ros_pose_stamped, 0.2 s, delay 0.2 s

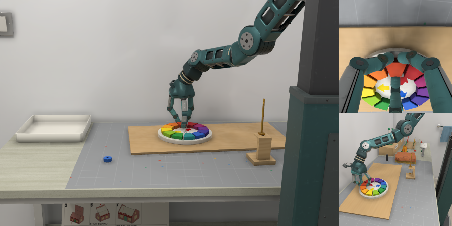R 483 331 40, 1 0 -100, -42 -91 0, 28, tips 0 -12 152, 11 6 153, -36 21 153. Base. Camera -1004 432 497, 96 -4 -28, -3 -100 1
pose: {position: {x: 0.4825, y: 0.3313, z: 0.0405}, orientation: {x: -0.977, y: 0.215, z: -0.003, w: 0.000}}
gripper: {position: 0.0277}
thumb: {thumb_x: 0.0000, thumb_y: -0.0119, thumb_z: 0.1520}
index: {index_x: 0.0111, index_y: 0.0064, index_z: 0.1526}
middle: {middle_x: -0.0361, middle_y: 0.0209, middle_z: 0.1528}
base: {forward: 0.0000, left: 0.0000, turn_left: 0.000}

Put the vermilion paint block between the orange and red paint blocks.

pose: {position: {x: 0.4820, y: 0.3307, z: 0.0395}, orientation: {x: -0.977, y: 0.215, z: -0.003, w: 0.000}}
gripper: {position: 0.0454}
thumb: {thumb_x: 0.0000, thumb_y: -0.0189, thumb_z: 0.1516}
index: {index_x: 0.0151, index_y: 0.0084, index_z: 0.1526}
middle: {middle_x: -0.0487, middle_y: 0.0283, middle_z: 0.1530}
